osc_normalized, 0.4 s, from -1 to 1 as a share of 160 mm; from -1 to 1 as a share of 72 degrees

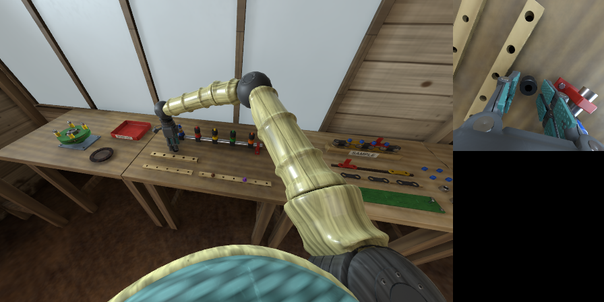R 906 -13 45, 0 0 -100, 96 -27 0, 44. Head -22 43. Camera 127 -32 666, 67 -28 -69, -38 -93 0

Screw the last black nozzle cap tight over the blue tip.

[0.003, -0.001, -0.082, 0.000, 0.000, 0.000, 0.22, 0.000, 0.000]
